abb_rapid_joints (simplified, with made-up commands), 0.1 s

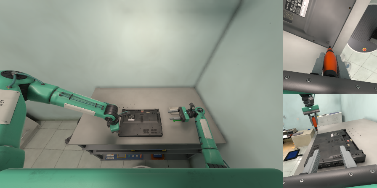R joints 10 18 5 79 -80 99 -90, 526 -228 119, -1 99 -12, 100 1 0, 50. L joints 92 37 -128 123 69 -59 -165, 415 164 119, 0 0 -100, -97 -24 0, 26. Torso joints 768. Base. Head 0 46. Camera 135 -1 760, 69 0 -72, 0 -100 0
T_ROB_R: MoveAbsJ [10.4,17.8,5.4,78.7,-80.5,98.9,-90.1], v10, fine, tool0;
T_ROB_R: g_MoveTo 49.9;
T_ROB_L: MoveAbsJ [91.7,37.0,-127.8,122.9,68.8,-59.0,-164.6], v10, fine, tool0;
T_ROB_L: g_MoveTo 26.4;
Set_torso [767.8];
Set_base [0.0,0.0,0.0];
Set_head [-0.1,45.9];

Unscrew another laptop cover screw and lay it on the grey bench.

T_ROB_R: MoveAbsJ [10.5,17.8,5.4,78.6,-80.5,98.9,-90.0], v10, fine, tool0;
T_ROB_L: MoveAbsJ [89.0,38.2,-125.3,122.3,67.8,-60.9,-147.8], v150, fine, tool0;
T_ROB_L: g_MoveTo 0.0;
Set_base [-0.1,-0.2,0.0];
